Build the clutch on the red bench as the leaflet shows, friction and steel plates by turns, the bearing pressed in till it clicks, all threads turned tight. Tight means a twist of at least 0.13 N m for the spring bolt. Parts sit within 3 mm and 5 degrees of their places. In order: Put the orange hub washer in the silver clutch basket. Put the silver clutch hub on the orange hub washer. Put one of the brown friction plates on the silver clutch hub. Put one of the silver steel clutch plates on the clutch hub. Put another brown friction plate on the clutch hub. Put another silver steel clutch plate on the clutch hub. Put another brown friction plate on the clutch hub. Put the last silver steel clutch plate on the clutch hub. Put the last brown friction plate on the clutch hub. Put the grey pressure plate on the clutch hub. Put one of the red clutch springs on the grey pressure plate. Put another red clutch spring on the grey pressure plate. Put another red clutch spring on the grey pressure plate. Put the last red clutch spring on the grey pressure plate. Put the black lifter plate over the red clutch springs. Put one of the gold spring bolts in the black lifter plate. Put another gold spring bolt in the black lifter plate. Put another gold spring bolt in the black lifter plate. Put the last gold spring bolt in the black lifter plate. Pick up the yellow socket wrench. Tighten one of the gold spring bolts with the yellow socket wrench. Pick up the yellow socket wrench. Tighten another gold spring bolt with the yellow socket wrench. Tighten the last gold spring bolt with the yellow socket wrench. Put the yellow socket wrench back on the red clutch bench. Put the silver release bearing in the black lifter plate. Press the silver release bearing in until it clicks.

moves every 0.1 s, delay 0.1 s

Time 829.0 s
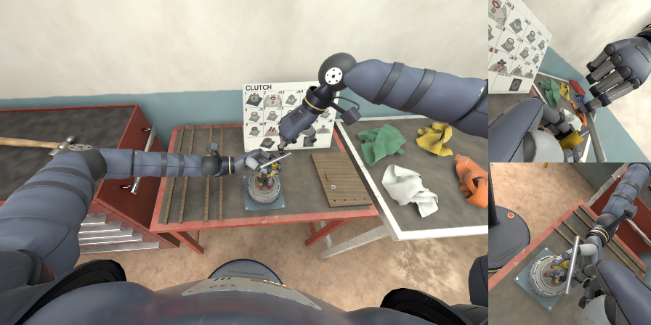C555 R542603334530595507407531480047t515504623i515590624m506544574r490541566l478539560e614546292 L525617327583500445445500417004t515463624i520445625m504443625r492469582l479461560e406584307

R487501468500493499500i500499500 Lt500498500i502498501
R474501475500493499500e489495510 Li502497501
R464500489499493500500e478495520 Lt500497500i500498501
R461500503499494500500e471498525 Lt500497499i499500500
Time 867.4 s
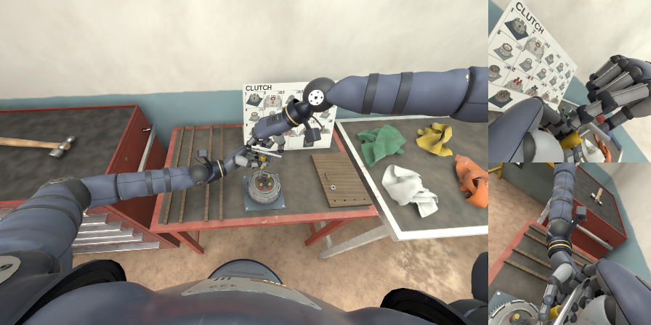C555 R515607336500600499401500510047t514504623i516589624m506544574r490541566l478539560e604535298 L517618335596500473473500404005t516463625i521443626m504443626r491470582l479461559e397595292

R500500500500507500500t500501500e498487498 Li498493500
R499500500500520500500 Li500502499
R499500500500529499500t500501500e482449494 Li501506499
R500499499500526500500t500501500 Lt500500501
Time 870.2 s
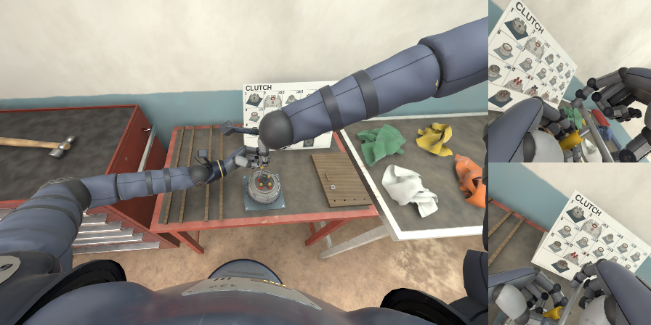C555 R515607336499600500517500599046t508505623i516589624m506544574r490541566l478539560e581518305 L517618335596500473473500404005t514462625i522441626m504443626r491470582l479461559e397595292

Ri498499500 Lt500497500
R500500499500502500500 Lt501497498i500502500
R499500500500513499500 Lt500500497i500503499
R499500500500527499500e483512511 Lt499507498
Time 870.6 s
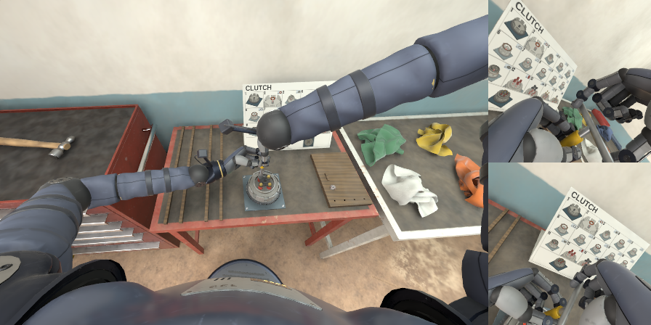C555 R515607336499600500520500598046t508505623i515590624m506544574r490541566l478539560e579518305 L517618335596500473473500404004t514462625i521443626m504443626r491470582l479461559e396595292

R500500500500524500500i497498500 Lt499506497i500503498
R501500500500511500500e496509505 Lt500501499
Lt502497501i500500499
Rt504502501 Lt502496502i500499501
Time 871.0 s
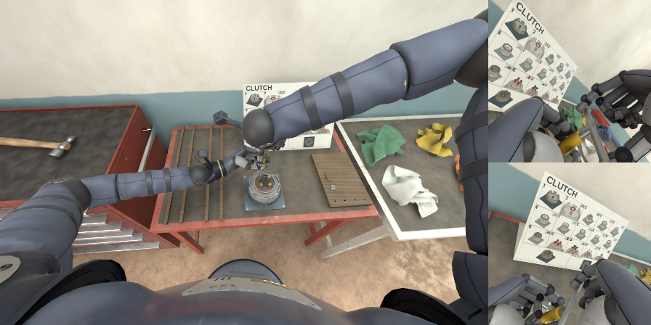C555 R515608336500600500543500590046t508505623i514589624m506544574r490541566l478539560e576523308 L517618335596500473473500404007t513466623i521445624m504443626r491470582l479461559e397595292

Li500498502
Li500498502
R500500500500508500500i499499500 Lt501498500i500499500
R500500500500523500500 Lt501497500i500501499
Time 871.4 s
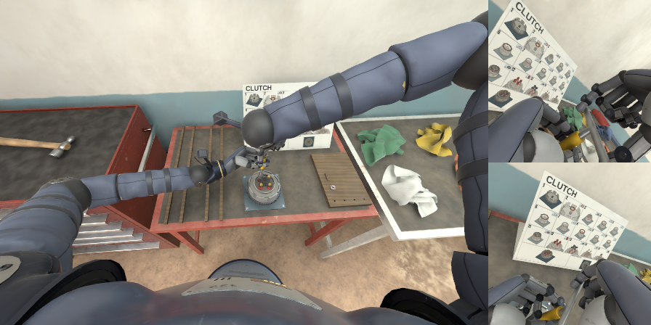C555 R515608336500600500544500590047t508505623i514589624m506544574r490541566l478539560e576523308 L517618335596500473473500404006t515463625i521442626m504443626r491470582l479461559e397595292

R500500500500529500500 Lt501495499
R500500500500519500500i499499499
R500500500t505502500 Lt500495499
R501500499500502500500i498498499 Lt500495498
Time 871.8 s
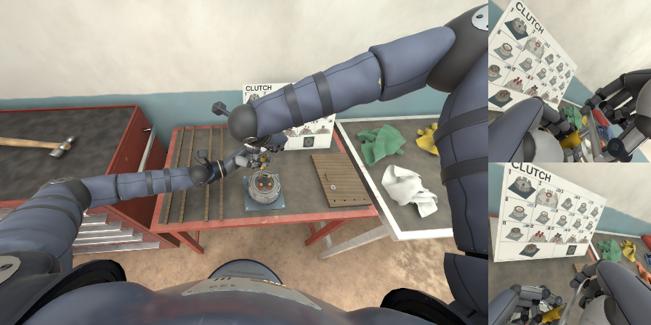C555 R515608336499600500568501573046t508505623i515590624m506544574r490541566l478539560e571525310 L517618335596500473473500404004t516462625i521443625m504443626r491470582l479461559e397595292

Ri498498500
R500499500 Lt499497498i499501500
R499499500500507499500
R500499500500520499500e485502503 Lt499498499i500501500
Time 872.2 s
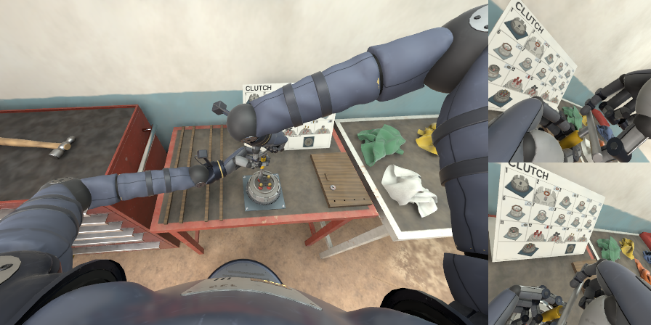C555 R515608336499600499569501573046t508506623i516590624m506544574r490541566l478539560e569526310 L517618335596500473473500404003t515461624i521443626m504443626r491470582l479461559e397596292

R500500500500526500500i497498500 Lt499499500
R500500500500518500500
Lt499499501
Ri498497500
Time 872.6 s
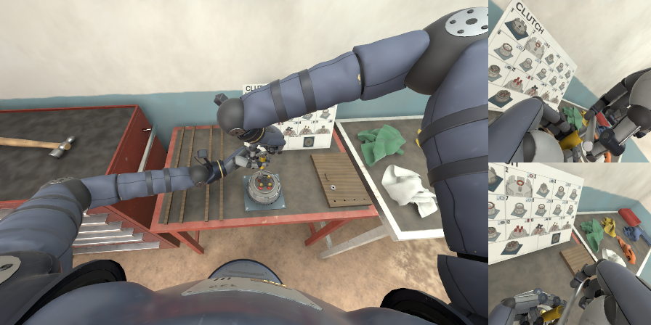C555 R515608336500600499585501552046t508506623i515590624m506544574r490541566l478539560e566527311 L517618335596500473473500404004t514462624i521443626m504443626r491470582l479461559e397595292

Lt500498500
Rt504501501 Lt500497499
R500499499500502500500 Lt501496498
R500499499500513500500 Lt501496498
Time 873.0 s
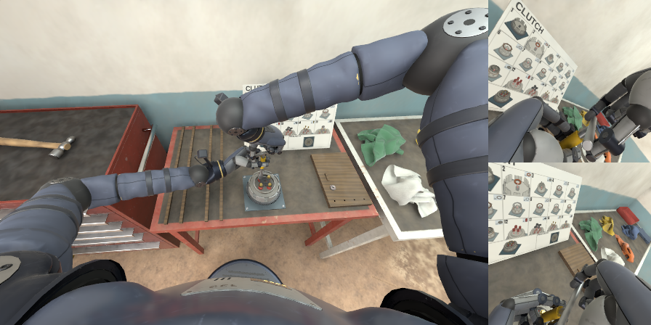C555 R515608336500600499585501552046t508505623i515589624m506544574r490541566l478539560e565527311 L517618335596500473473500404004t514462625i521444626m504443626r491470582l479461559e397595292

R500500500500525500500 Lt501496498
R500500500500522500500 Lt501496498
R500500499500512500500t511502501 Lt501495498
Rt515501502i495498500 Li500499500
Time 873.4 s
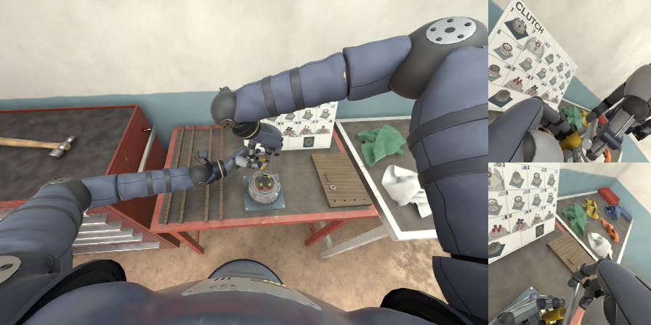C555 R515607336500600500595500531045t498506622i519589624m506544574r490541566l478539560e562529312 L517618335596500473473500404004t515462624i521444625m504443626r491470582l479461559e397596292

Ri494499500 Lt501494499
R501500498500502500500t518501502i493499499
R500499498500486500500t518501502i492499499e505492497 Lt501494500
R501497499500466500500t519501502
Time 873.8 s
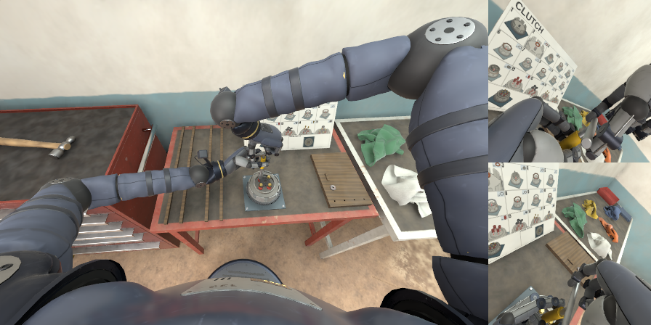C555 R515607336500600500591500541046t503506623i518590624m506544574r490541566l478539560e563528312 L517618335596500473473500404004t515461624i521443625m504443626r491470582l479461559e397596292

R501491499500469500500t516502501i492498499
R501485499t510502500i495497499 Lt501496499
R500482500500498500500t504501500 Lt501498499i500502500
R499482500t499498500i499500500 Lt500501499
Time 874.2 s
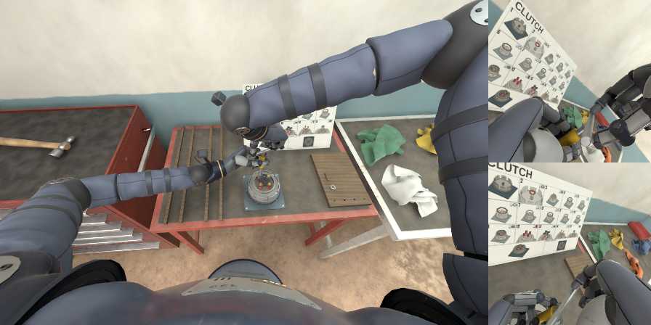C555 R515602336500600500576500564043t520508624i512587623m506544574r490541566l478539560e568523310 L517618335596500473473500404000t515458624i521442626m504443626r491470582l479461559e396595292

R499487500t496497500i502501501 Lt499506499i500502499
Ri502502501 Lt499508500
Lt499505501
Rt499499500i501500500 Lt501500501i500499501
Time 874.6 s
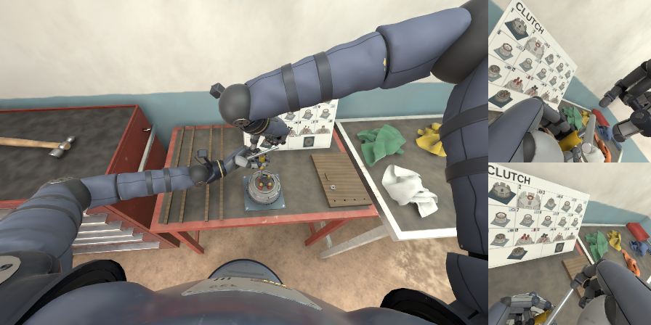C555 R515599336500600500577500564046t516505624i514589624m506544574r490541566l478539560e569521309 L517618335596500473473500404006t514465624i521445625m504443626r491470582l479461559e397595292

R501500501500499500500 Lt501503501i502495501m502497500r500497494
R512500503500488500500e519494494 Lt501507500i503491500m502492500r500492486
R527500505500473500500e544492486 L500500500500501500500t500507500m502492500
R548499507500465501500e570495474 L502500500500506500500
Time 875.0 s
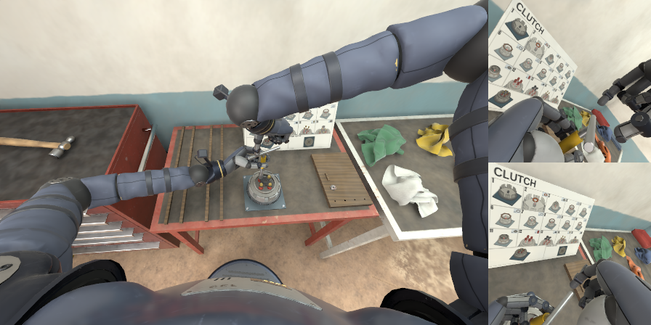C555 R521599337500600500563500578047t515504624i515589624m506544574r490541566l478539560e579520306 L517618335596500472472500404019t515470624i524437625m505436625r491463569l479461559e398595293

R563500510500463501500e587503460 L503499500500512500500r500497498
R566503511502463503500e592514447 L502500501500516500500r499498498
R559507509504462507500e586525436 L501501502500517500500
R539517505506462512500e570537439 L499500502500517500500
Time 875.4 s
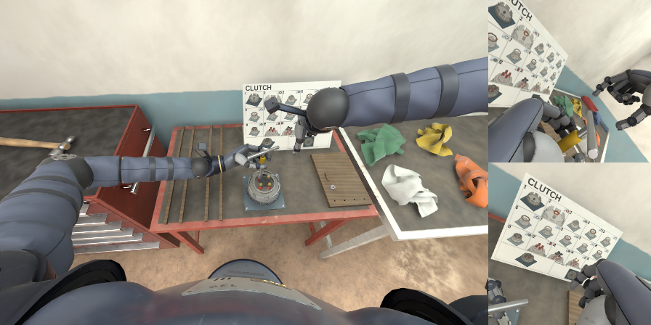C555 R545600342495600501513500599047t515504624i515589624m506544574r490541566l478539560e614525285 L517618335589499453453500411022t515472624i524435625m506434626r490460567l479461559e401583305

R519530501507463517500e551550450 L499499500500517501500
R507528500505470515500e531544467 L499499500500514501500
R504518501502480511500e515525482 L500500501500509500500
R501511501501485508500e505508493 L500500501500507500500
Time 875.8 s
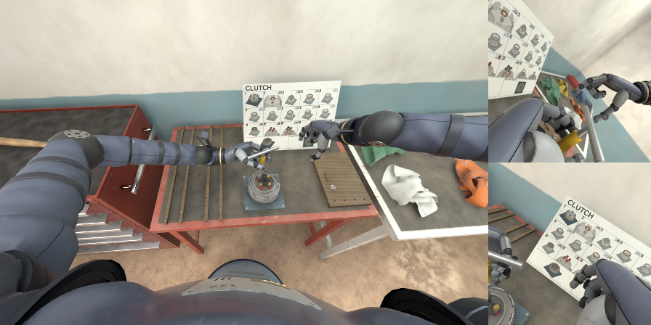C555 R550611342475597501470492595047t515504624i515589624m506544574r490541566l478539560e629541270 L516618334578500437437500422022t515472624i524435625m506434626r490460567l479461559e408576312

R500509500500487508500e500501499 L499501500500506500500
R500509501500487508500e501504499 L499500500500506500500
R501508502501488507500e501512500 L500500500500507500500
R501505501501492504500 L501499501500510500500
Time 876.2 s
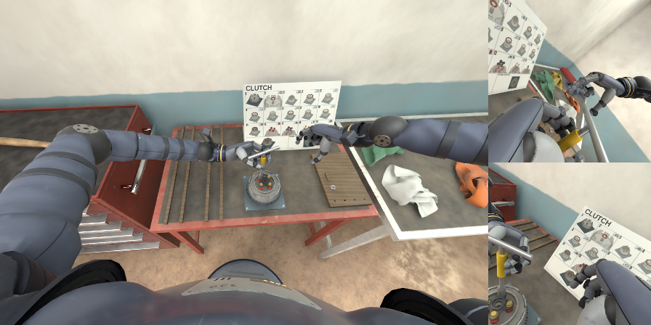C555 R550614342465593495454487588047t515504624i515589624m506544574r490541566l478539560e630543270 L516617334571500430430500429022t515472624i524435625m506434626r490460567l479461559e413574314

L501500502500513500500
L499501503500510500500
L497502504
L496502505
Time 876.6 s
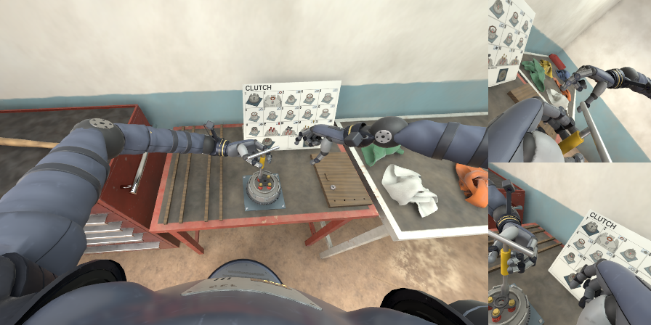C555 R550614342464593495452486587047t515504624i515589624m506544574r490541566l478539560e630544270 L515618335561500421421500439022t515472624i524435625m506434626r490460567l479461559e419573317

R500500500 L496502505
L498501504
hold
L500500500
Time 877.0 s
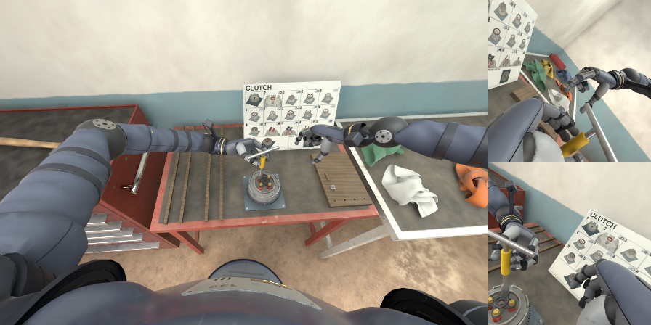C555 R550614342464593495452486587047t515504624i515589624m506544574r490541566l478539560e630544270 L514619337562500421421500438022t515472624i524435625m506434626r490460567l479461559e420574317

hold
Lt500495500i500503500m500505500
Li500504500
Lt500495500i500504500m500506500
Lt500495500i500504500m500506500
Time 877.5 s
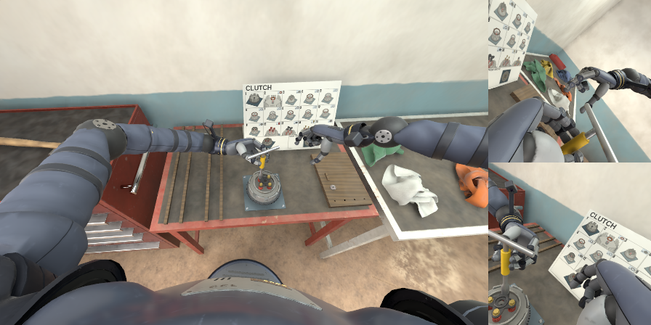C555 R550614343464593495452486587047t515504624i515589624m506544574r490541566l478539560e630544270 L514619337562500421421500438014t515468625i524438625m506439626r490460567l479461559e420574317

Lt500500499i500504500m500501499
Lt500500499i500505500
Lt500491497i499502499m500505498r500499499
Lt501482495i498504498m500509497r500500497l500500498
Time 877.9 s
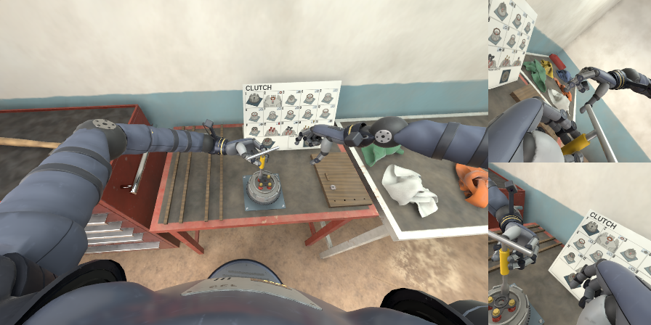C555 R550614343464593495452486587047t515504624i515589624m506544574r490541566l478539560e630544270 L514619337562500421421500438013t515469624i524441626m506440625r490460567l479461559e420574317

Lt502476492i498507497m500511496
Lt502478493i498509497r500500497l501500497
Lt502480493r500500497
Lm499512495r500500497l501499497
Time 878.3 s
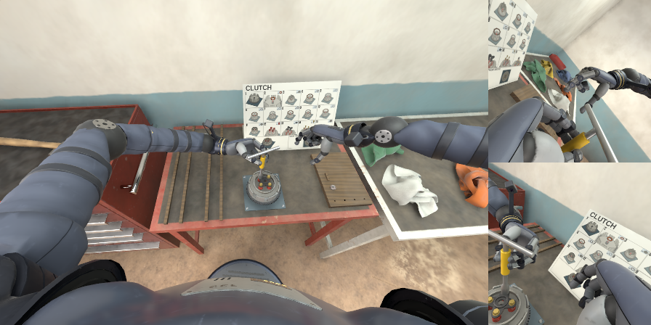C555 R550614343464593495452486587047t515504624i515589624m506544574r490541566l478539560e630544270 L514619337562500421421500438010t515466624i523440625m507440626r490460563l479461556e420574317

Lr500500497
R500501499500501500500t500501498i500497495 L500498500
R503504499499504499500t500507492i501489483e501499498 L500492500r500499497l500500498
R507509497498508497500t500511483i501489484e501502498 L500486500501500500500
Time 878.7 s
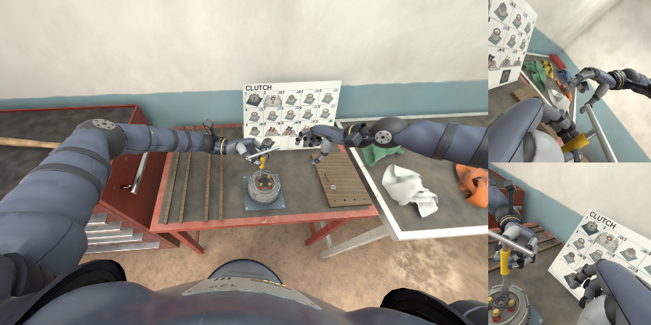C555 R551615342464593495454487588040t516507621i515582618m506544574r490541566l478539560e630544269 L514617337562500421421500438010t515466624i523441625m507441626r490460560l479460554e419573317

R511513496498512495500t501510486i502491490e503507495 L502484501502498502500
R514516495498514494500t501509491i501497498e504512493 L504487503503496505500i499509497m498512494r500499498l500499499
R515519495498516494500t501508497i501495500 L506493505505494509500
R516519497498517493500t500506498i501492498m500500499r500500499l501500499 L507496508507492512500
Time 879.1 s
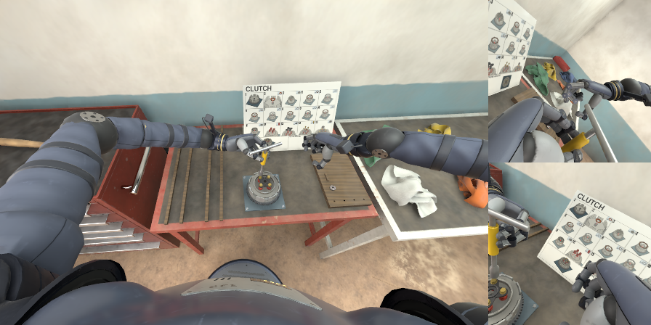C555 R556623341471596498471493596023t517520607i517574608m506544574r490541566l478539560e632549267 L516614339565508425425497434010t515466624i523440625m506441626r490459557l478459552e416567318

R516518497498517493500t499500500i500497500m501500500l501500500 L508498509508491514500r500499499l500499499
R515518496498517493500t500501500m500500501 L508499509509491514500
R515518496498517494500t501504499i501494498m500500499r500500499l500500499 L509499509509490514500
R515518496498517494500t501501500i500501500m499500500r500499500l500501500 L510499509509490514500r499499499
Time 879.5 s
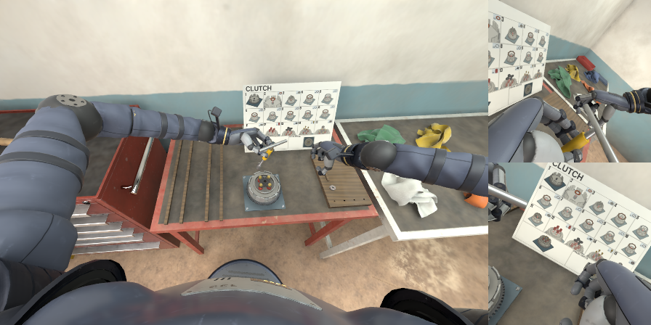C555 R564631339480598501496498600017t517524606i517569607m506544574r490541566l479539559e632555266 L520614343571531437436492424010t515466624i523440625m505441625r490458556l478458551e414557318

R515519496498517493500l500500501 L510498509509490514500
R514519497498516493500m500500501r500500501l500500501 L510498509509491515500
R514519497498516493500 L510499508509491515500
R516519496498517493500e494506512 L510499508509490514500
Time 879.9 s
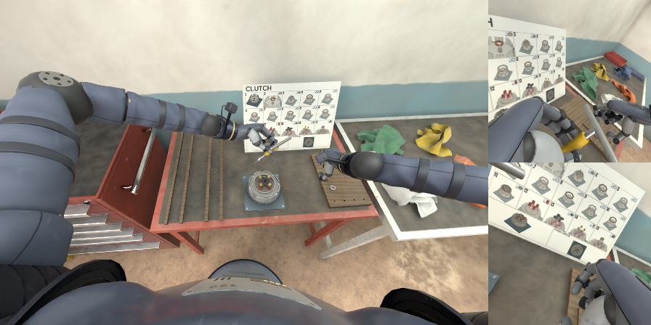C555 R570639338490599502520500598019t517523606i517571607m506544574r490540566l479539560e631559268 L524615347570553452449490414010t515466624i523440625m505441625r490458556l478458551e417546320

R521522495498517494500 L510501508509490514500
R526526494498515494500 L511503509509490514500
R531529492498511495500 L511508509509490515500
R534529492499507497500 L512513508509491515500
